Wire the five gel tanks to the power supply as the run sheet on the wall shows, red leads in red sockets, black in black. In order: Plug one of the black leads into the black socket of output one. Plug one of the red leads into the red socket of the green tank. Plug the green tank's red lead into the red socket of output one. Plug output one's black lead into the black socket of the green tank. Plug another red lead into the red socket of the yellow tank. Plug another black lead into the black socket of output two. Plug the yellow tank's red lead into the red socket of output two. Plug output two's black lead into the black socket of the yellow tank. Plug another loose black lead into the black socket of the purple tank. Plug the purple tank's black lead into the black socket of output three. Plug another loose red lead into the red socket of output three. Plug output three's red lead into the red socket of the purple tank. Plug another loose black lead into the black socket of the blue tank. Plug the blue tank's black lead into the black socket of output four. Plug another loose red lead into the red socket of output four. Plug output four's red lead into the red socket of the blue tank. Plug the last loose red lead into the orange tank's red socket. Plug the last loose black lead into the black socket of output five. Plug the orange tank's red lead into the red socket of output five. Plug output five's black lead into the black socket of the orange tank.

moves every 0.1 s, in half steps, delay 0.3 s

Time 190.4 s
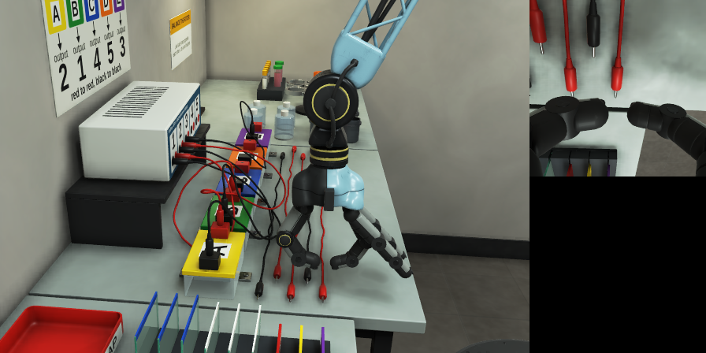C523 R529626443503599489600496494015t500480658i530624657m500518660r470625657e586458459

R500544519e472526511
R502532508e480522506
R505516503e492510502
R509504501e499500502
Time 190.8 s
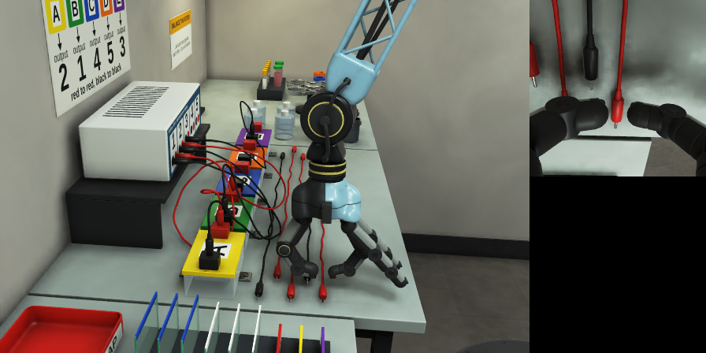C523 R530635448503599490600497493015t500480658i530624657m500518660r470625657e581463460

R519500500e503492502
R526500499e505492503
R513506498e500502500
R492512498e493512496
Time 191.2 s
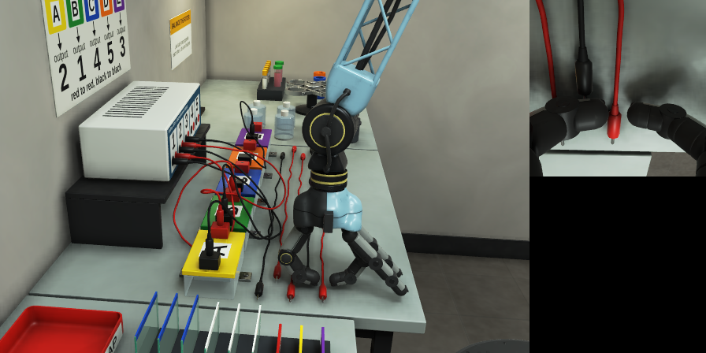C523 R532637448502599490600497493015t500480658i530624657m500518660r470625657e580464460

R490510497e491512495
R497504498e497506498
Re499502502
hold
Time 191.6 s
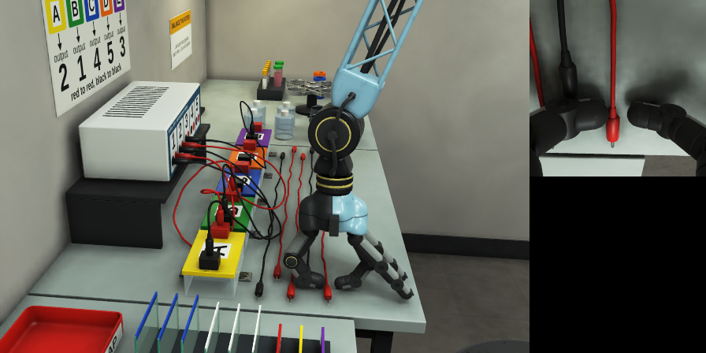C523 R532639448503599490600497493015t500480658i530624657m500518660r470625657e580465460

Rt500501500m500499500
R498502496500496500500t500504500m500496500
R495506492500494500500
Rt500504500m500495500
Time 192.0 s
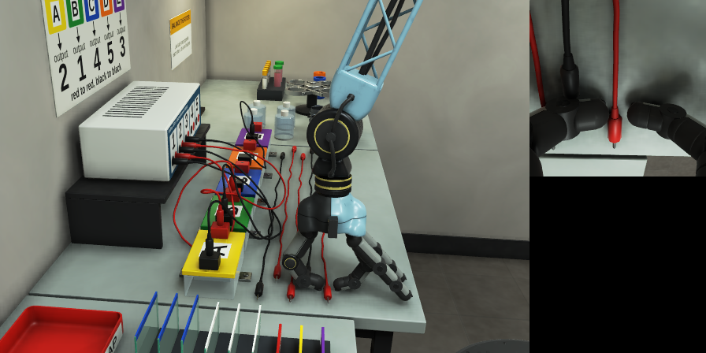C523 R532639448502599490600497493015t500480658i530624657m500518660r470625657e579465460

Rm500496501
Rt500500499m500496498r500499501
Rt500508495i500497503m500485491r500496503
Rt500515491i500493506m500476483r500493506
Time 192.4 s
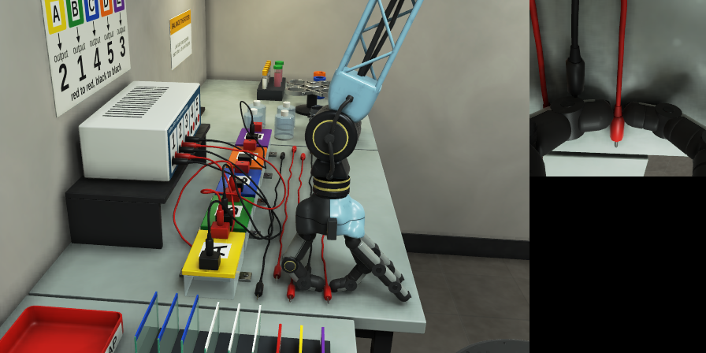C523 R532639447503599490600497495007t500484657i530624657m500514659r470625657e579466459

Rt500517490i500492506m500475482r500493506
Ri500492506m500476484r500492506
Rt500514492i500492506m500478486r500492506
Rt500513493i500505496m500480488r500507494
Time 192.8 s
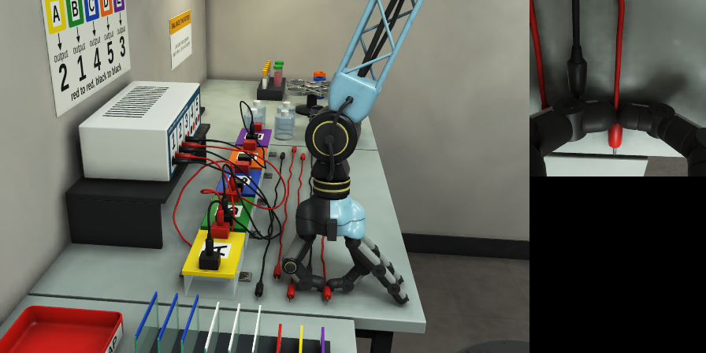C523 R532640447503599490600497495000t500486655i530622659m500508656r470620661e579466459

Ri500509492m500480487r500514488
Ri500512489r500514487
Ri500505495
Ri500498501r500501499
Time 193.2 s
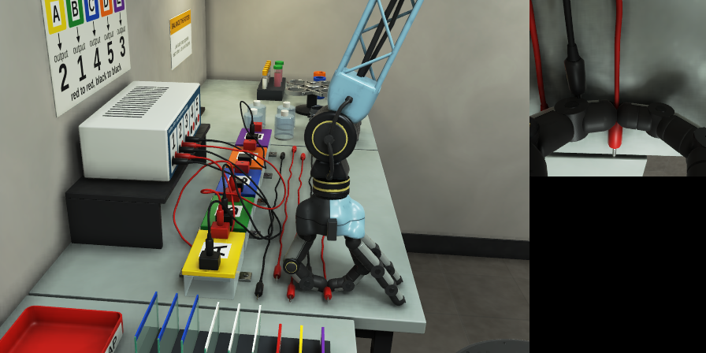C523 R532640447503599490600496495000t500487656i530623659m500509658r470618663e579466459

Ri500496503
hold
hold
hold
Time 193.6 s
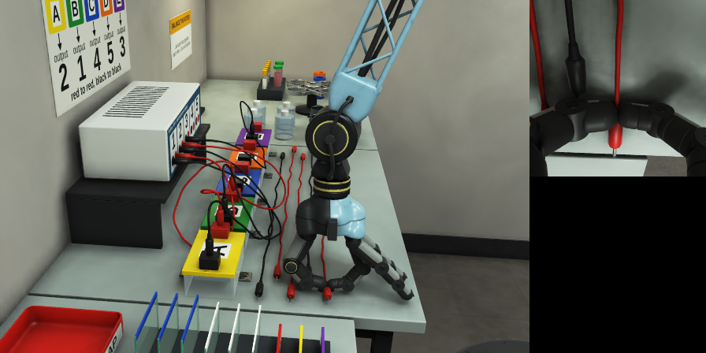C523 R532640447503599490600497495000t500487656i530624657m500509658r470628654e579466459

hold
R498480508498502499500
R495454516497504501500
R490424532496510500500
R487404544495516497500
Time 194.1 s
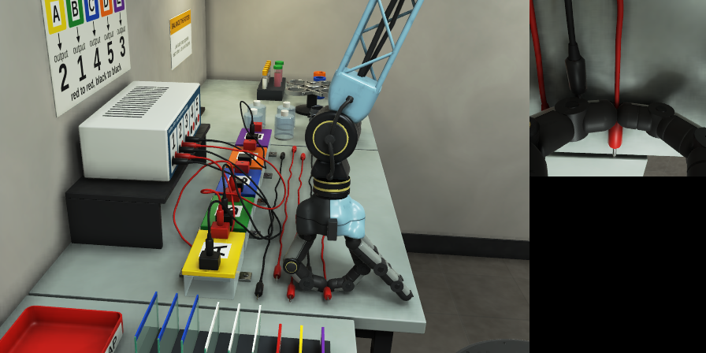C523 R532639447503599490600496495000t500487656i530622660m500509658r470627655e579466459

R481400559496522495500
R475406572494528494500
R468414584494534491500
R460424593491538488500
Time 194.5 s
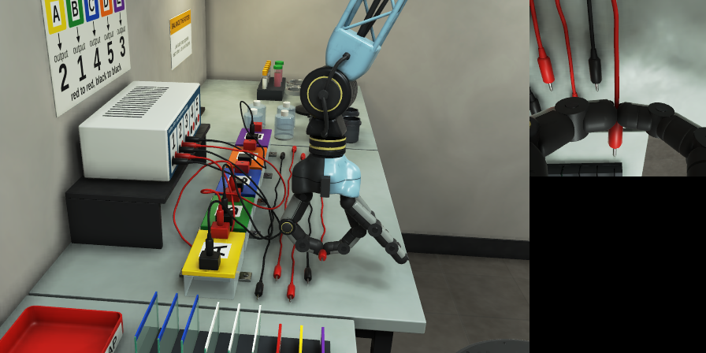C523 R529620456503599486598495483000t500487656i530621660m500509658r470627655e587452467

R454438599490544485500
R450448605489548484500
R445456610484550483500
R443464610482550484500
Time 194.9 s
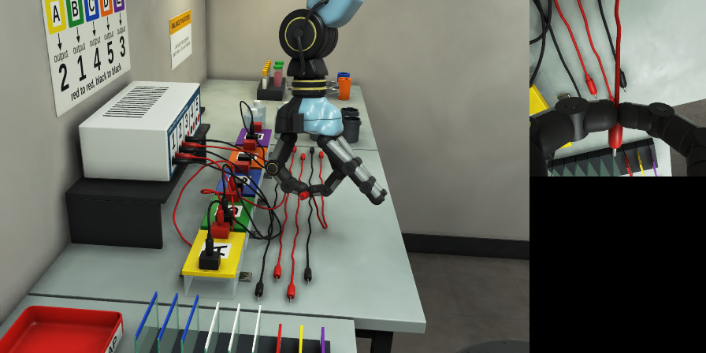C523 R522604472505598480591487461000t500487656i530621660m500509658r470627655e590446475

R441474614482550487500e458522582
R439478613480550490500e458524585
R441482614479548492500e459530583
R442488612479546492500
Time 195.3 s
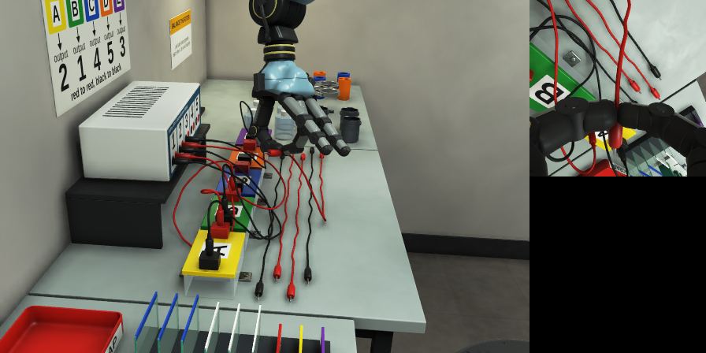C523 R510595495507594467568471433000t500487656i530621660m500509658r470627655e583447488

R438494610479544492500
R435502608479544492500
R431518599477544488500
R431536582477540484500
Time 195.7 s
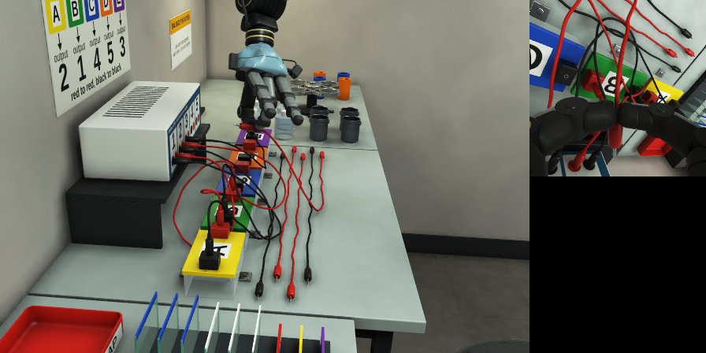C523 R495591522498587451534454418000t500487656i530621660m500509658r470627655e572456510

R439554550483532485500
R453564516487522490500
R469554493493512496500
R482542487498506499500
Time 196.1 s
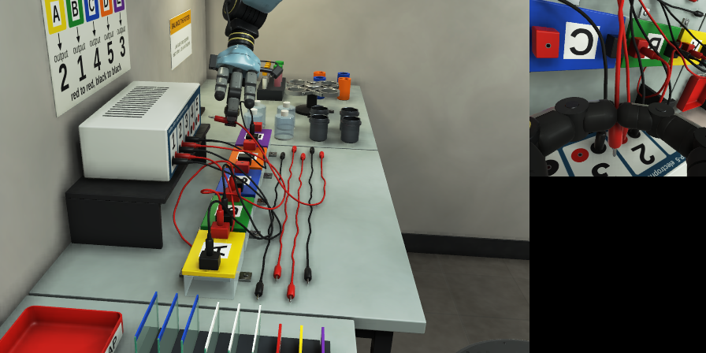C523 R482596539492580440507441420000t500487656i530621660m500509658r470627655e564469523

R491520488
hold
hold
hold
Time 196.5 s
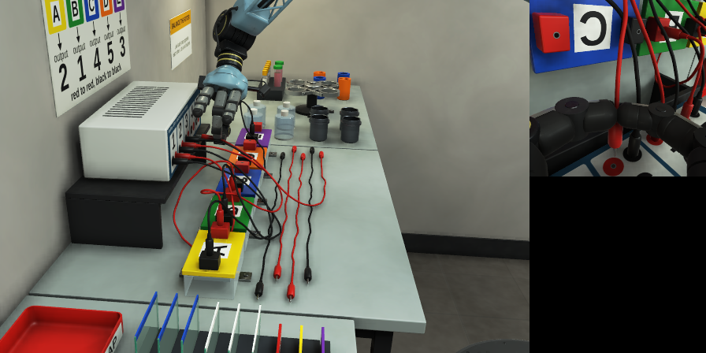C523 R476607538490578438498437422000t500487656i530621660m500509658r470627655e558482528

R499500502
R495498504
R492496505
R492494505
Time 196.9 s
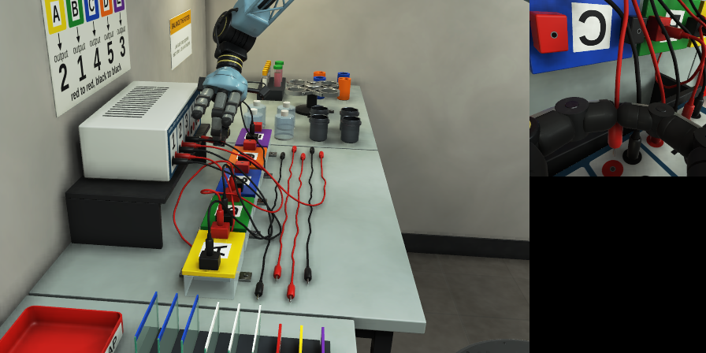C523 R476607538490578438498437422000t500487656i530621660m500509658r470627655e558482528

R492494505
R491498504
R491502499
R490504497
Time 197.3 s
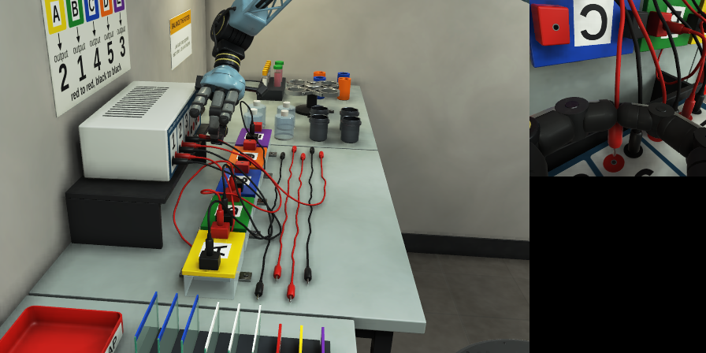C523 R474606539490578438498438422000t500487656i530621660m500509658r470627655e557483528

R490502497
R492502498
R494502499
R496498502
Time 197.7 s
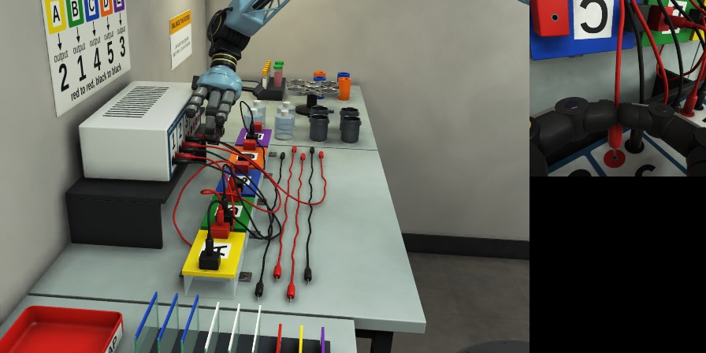C523 R472606539490578438498437422000t500487656i530621660m500509658r470627655e556485529

R497494505
R499490506
R499490506
R499488509
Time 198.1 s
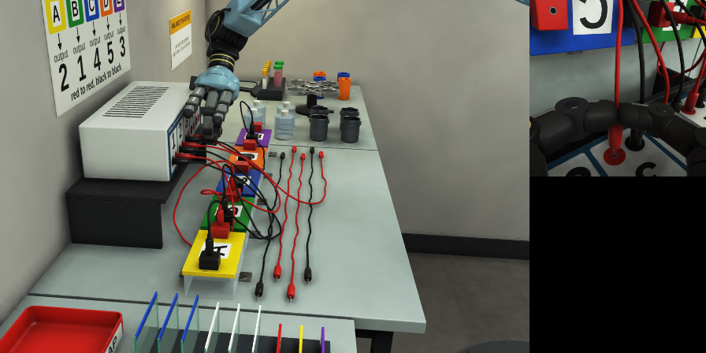C523 R471606539490578438498437422000t500487656i530621660m500509658r470627655e556485529

R499488509
R498488508i500506494
R494490506
R490492505499500502500
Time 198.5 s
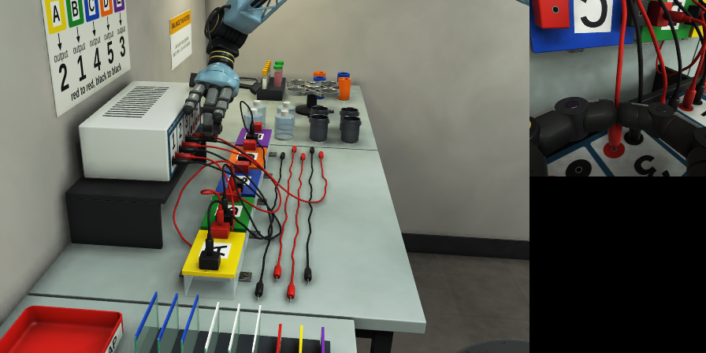C523 R471605540490578438498437422000t500487657i530621660m500508658r470627655e557485529

R488496504i500506494
R486498503
R483496501i500506494
R483494501
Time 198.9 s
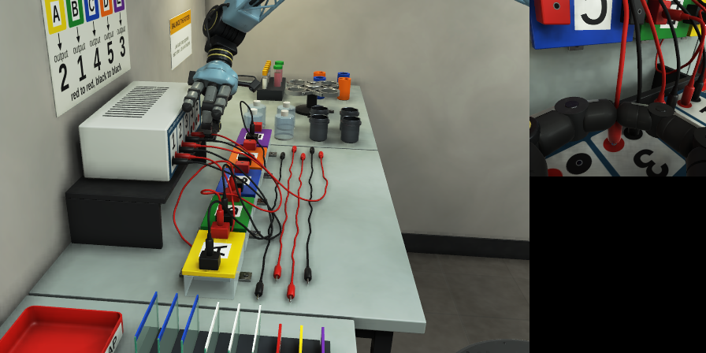C523 R470604541491578438498437422000t500487657i530621660m500509659r470627655e556486530

hold
R491494504
hold
hold
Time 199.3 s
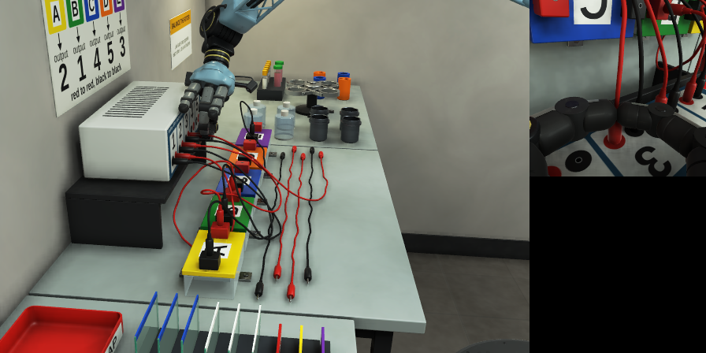C523 R469604540491578438498437422000t500487657i530622659m500509659r470627655e556487530

R493496503t500497501i500505496m500505502r500498502
R495496501t500493501m500510502
R497498501t500490501i500503498m500513502
Rt500491501i500499500
R504502500t500497500m500503500
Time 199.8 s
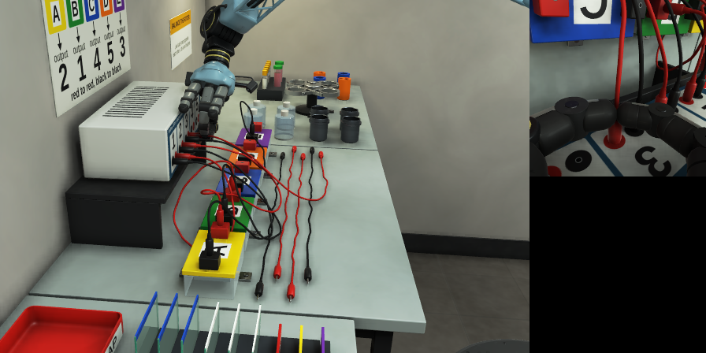C523 R468604540490577438498437422004t500485658i530625657m500512660r470626656e556487530

R504500500i500500499m500499499
Rt500502499i500505496
R502496501i500505496m500498500
R501492505t500501500i500504496
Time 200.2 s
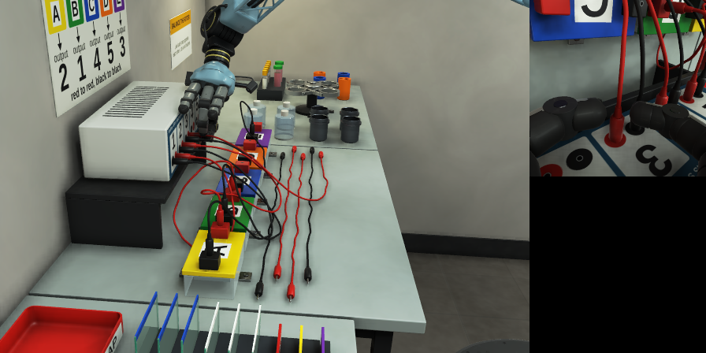C523 R469604541490577438498437422019t500478658i530621660m500520661r470625657e556486530

R503486511i500500499m500499500
R510474518501502498500i500501499
R523460523503506495500i500504496
R543444538506516490500i500505496
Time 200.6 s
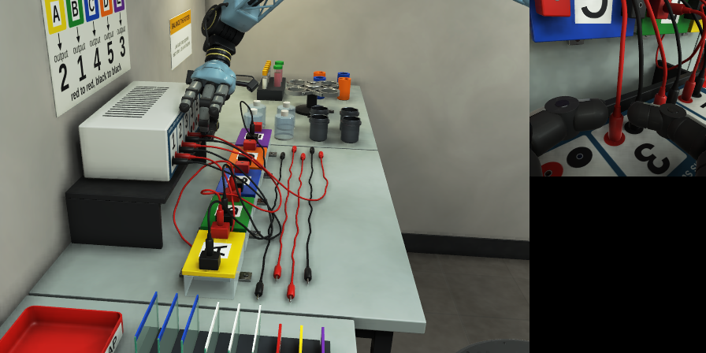C523 R469603541490577438498437422016t500480658i530624658m500518660r470625657e556486530

R560436555509526485500
R575440566512536479500i500502498
R583452571514546476500
R589466573516552477500e544428473
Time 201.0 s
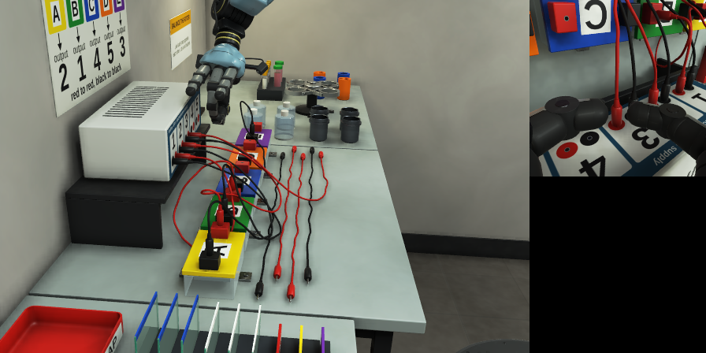C523 R476594548488580441488440421015t500480658i530624658m500518660r470625657e560478529

R592478576518554478500
R594490576521554480500
R595500574523552481500
R597508571522552483500
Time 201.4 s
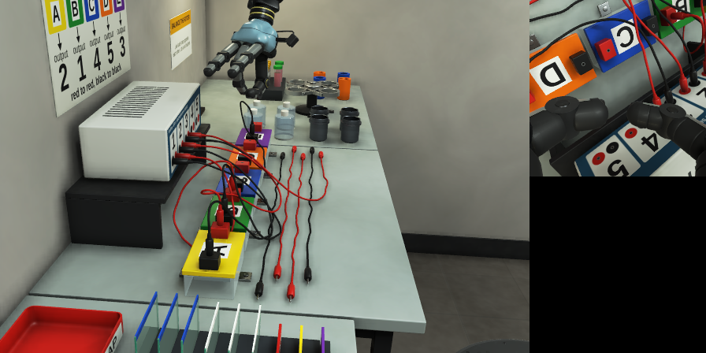C523 R494584564483588455452453426015t500480658i530625657m500518660r470625657e569461524

R598516573524552484500
R596530572524556484500
R592544568522558483500
R584564562521558485500
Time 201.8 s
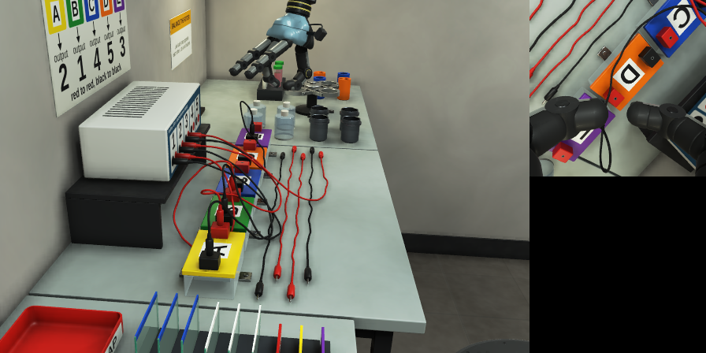C523 R515585580481595477421471446015t500480658i530625657m500518660r470625657e576452517

R572580555520556486500
R557596541518546490500
R541606529514534492500e450570498
R525602517510522495500e458564512
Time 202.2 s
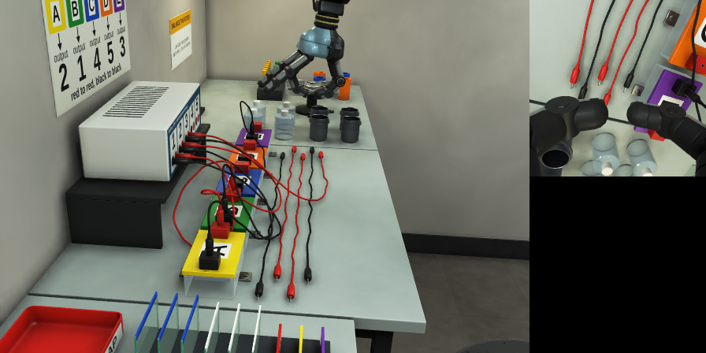C523 R534596595486599498403486482015t500480658i530625657m500518660r470625657e574454511

R514588508505512499500e467552515
R503566502504506500500e476538513
R500546500e485526510
R500522500e492514505
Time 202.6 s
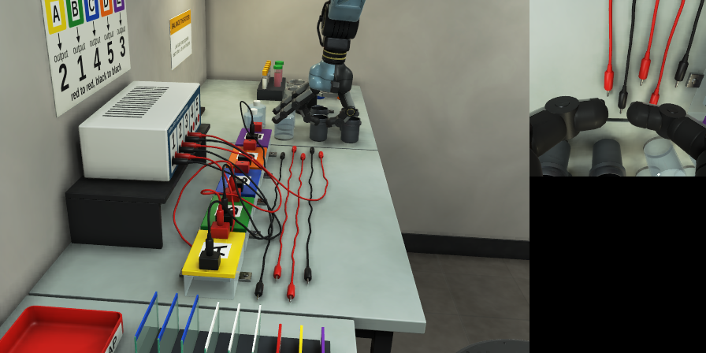C523 R541617601492599509400492504015t500480658i530625657m500518660r470625657e564468511

R501508498
hold
hold
R502516501500502500500
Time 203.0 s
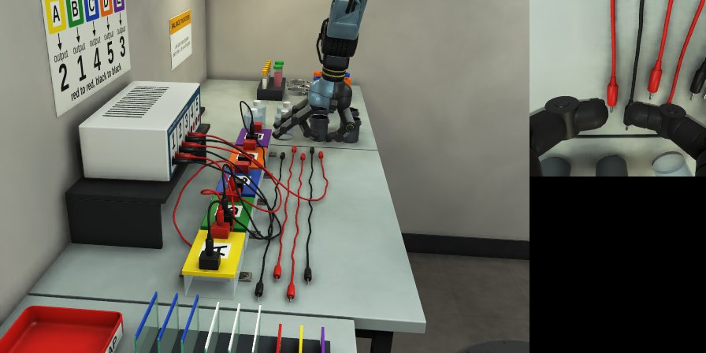C523 R542625601492599511401491505015t500480658i530625657m500518660r470625657e560474513

R502534501
R501550503
R501556503
R502548501
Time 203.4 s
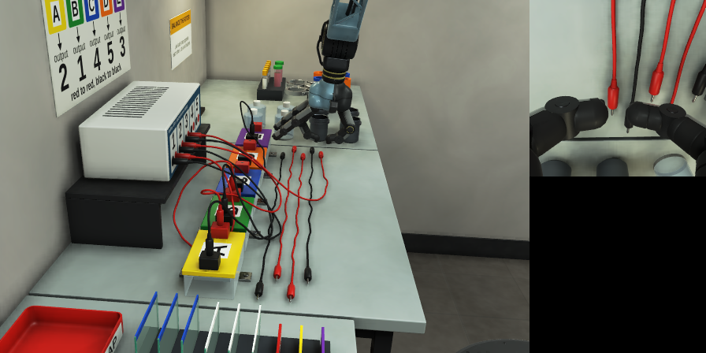C523 R542629601492599511401491506015t500480658i530625657m500518660r470625657e559476514

R502534501
R501516498
hold
hold
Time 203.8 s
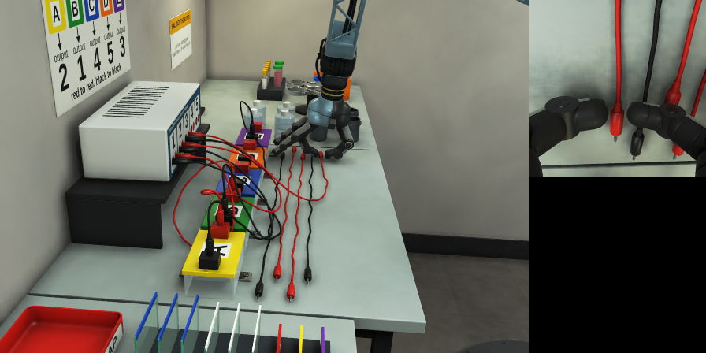C523 R542638601492599511401492506015t500480658i530625657m500518660r470625657e556482517

R499504502t500500501m500499500
R501504503t500504501m500495500
R501504503
Rm500495500
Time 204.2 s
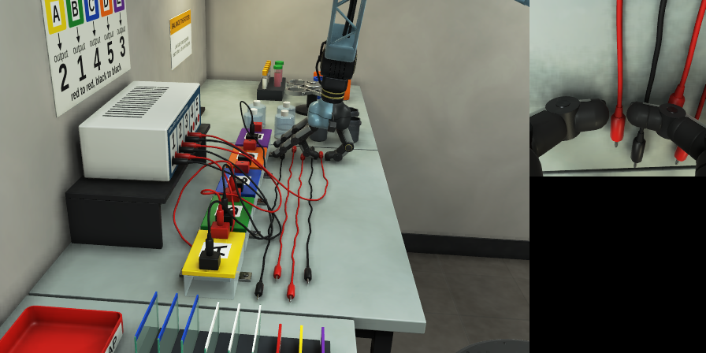C523 R542639601492599511401491506015t500480657i530625657m500518660r470625657e556483518

Rt500503501m500495500
Rm500495500
Rt500500501m500498500
Rt500505497i500497503m500489494r500497503
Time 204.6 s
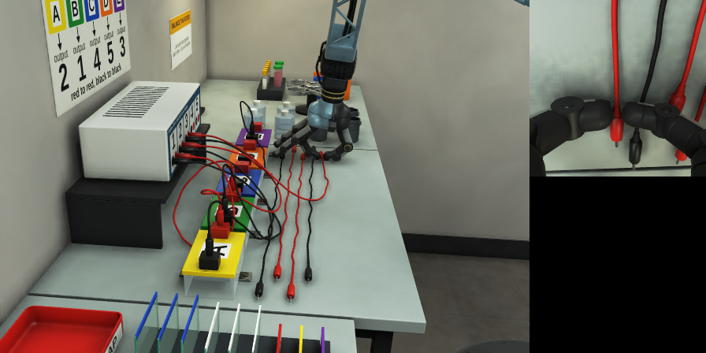C523 R542639601492599511401491506006t500484657i530625657m500513660r470625657e556483518

Rt500513492i500493506m500478485r500493506
Rt500518488i500493506m500471478r500493506
Ri500504496m500474480r500504496
Rt500517490m500474481
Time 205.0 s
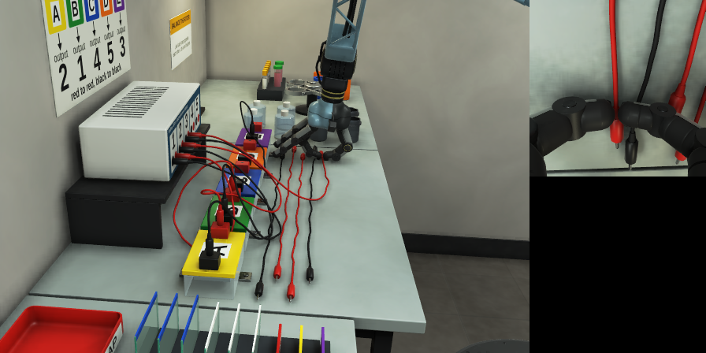C523 R542639601492599511401492506000t500486657i530624658m500509659r470624658e556483518

hold
Rt500516490
hold
Rm500473480
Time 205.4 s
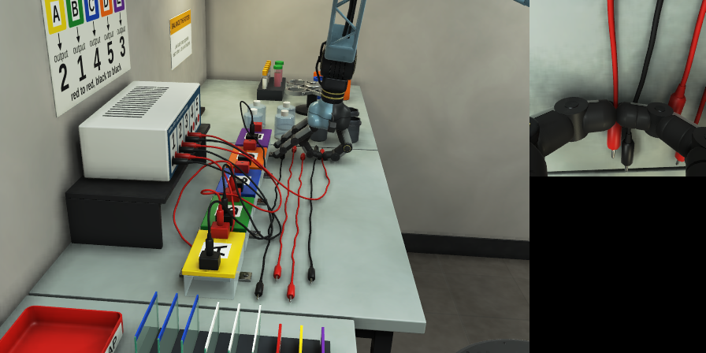C523 R542639601492599511401491506000t500487656i530625656m500508659r470626656e556483518

hold
hold
hold
hold
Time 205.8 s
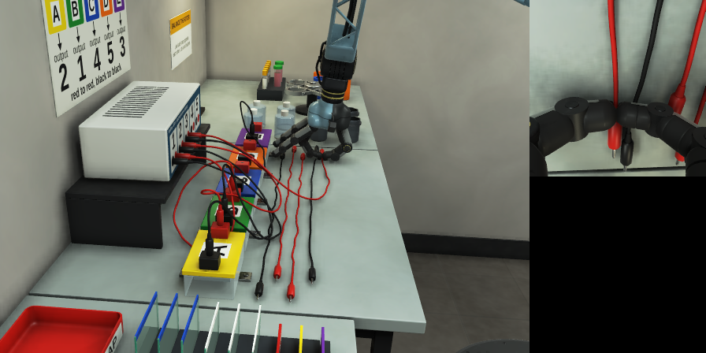C523 R542639601492599511401491506000t500487656i530626655m500508659r470626655e556483519

R500498500500502500500
R498480499501504503500
R495454497500506507500
R490420497499512513500
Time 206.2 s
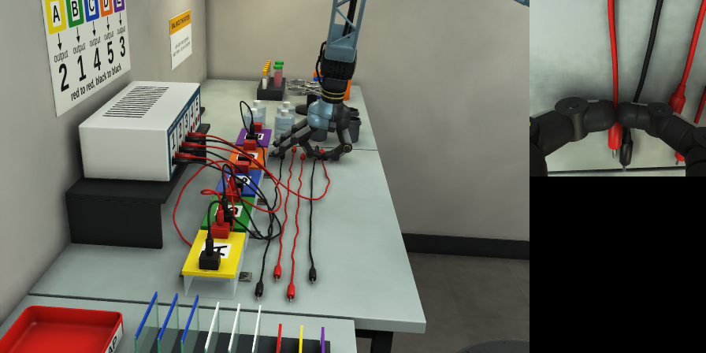C523 R542639601492599511401491507000t500487656i530626655m500508659r470626655e556483518

R482396499494518522500
R468390502487524534500
R456392511478530545500
R446406519471534552500
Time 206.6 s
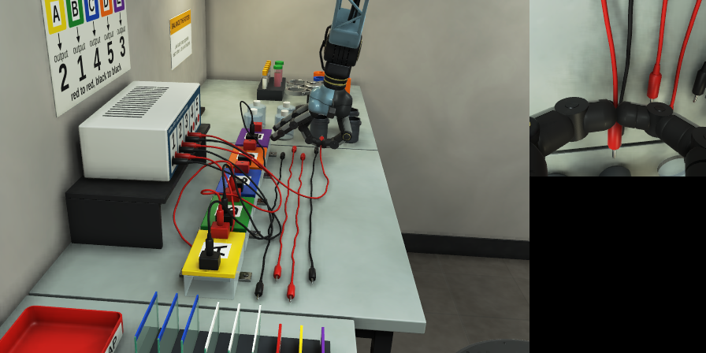C523 R540627601485598511402484513000t500487657i530626655m500508659r470626655e560475517

R442420523466534556500
R439434524468532558500e533478574
R440444527470532557500e517498564
R442456526475532553500
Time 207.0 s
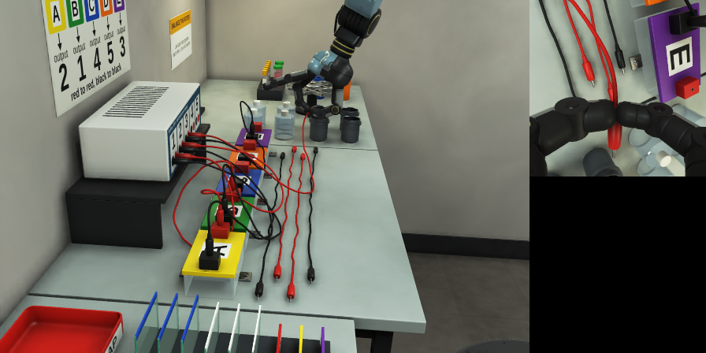C523 R529605603455589502419458540000t500487657i530626655m500508659r470626655e574456526

R447466529479532550500
R453472528480536549500
R457478525478538548500
R462482524473540544500e483532527
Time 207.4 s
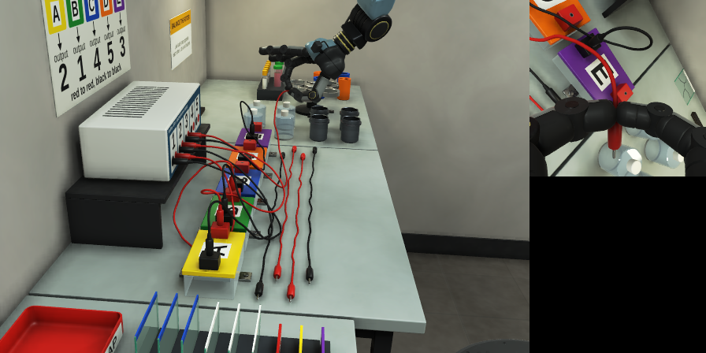C523 R516593608424565502452442566000t500487657i530626655m500508659r470626655e579453540

R462486524469540544500
R463494522464540544500
R462502524460536546500
R461514526460528551500
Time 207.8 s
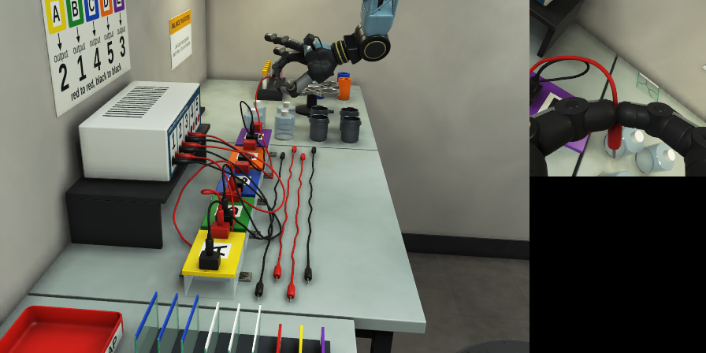C523 R507587614410539517493447584000t500487657i530626655m500508659r470626655e578458547

R460530523462518552500e472590570
R466550517468510546500e469606570
R476564513476502539500e471612564
R487562506486500524500
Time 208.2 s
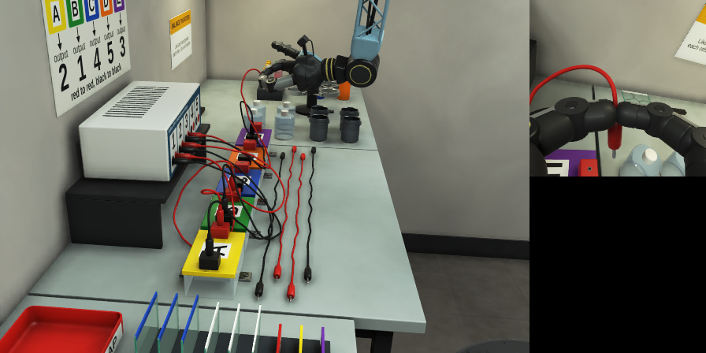C523 R498587620406514532528477593000t500487657i530626655m500508659r470626655e575467557

R496550502493500512500
R501524498
hold
R498500499
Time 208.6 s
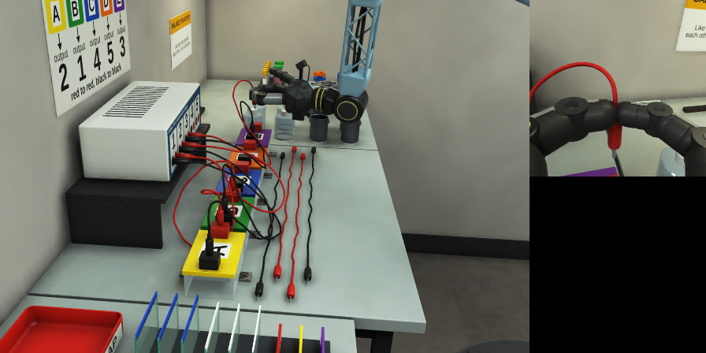C523 R493599623406498533533499594000t500487657i530626655m500508659r470626655e569488569

hold
hold
hold
Ri500489509r500489509
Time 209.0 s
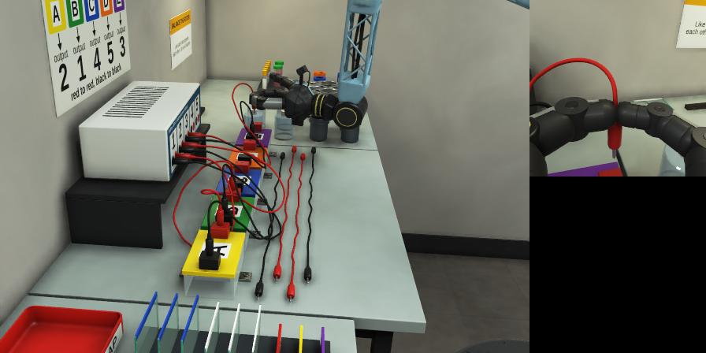C523 R493601622406497533533500594000t500487657i530626655m500508659r470626655e569492571

Ri500484513r500484513
Ri500483513r500483513
Ri500482511r500482511
Ri500482510r500482510
Ri500481509r500481509
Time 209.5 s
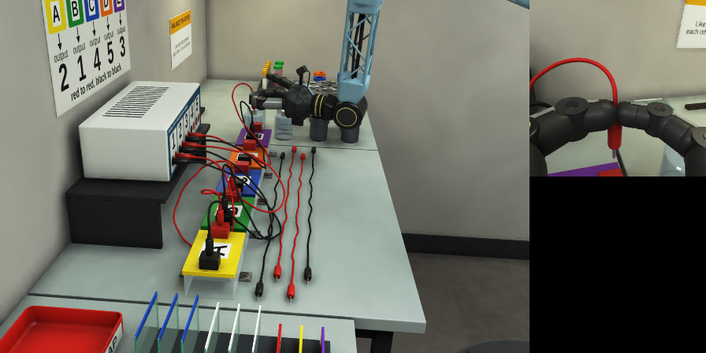C523 R493601622406497533533500594000t500487657i530615664m500508659r470615664e569492571

Ri500481508r500481508
Ri500481507r500481507
Ri500480506r500480506
Ri500480505r500480505
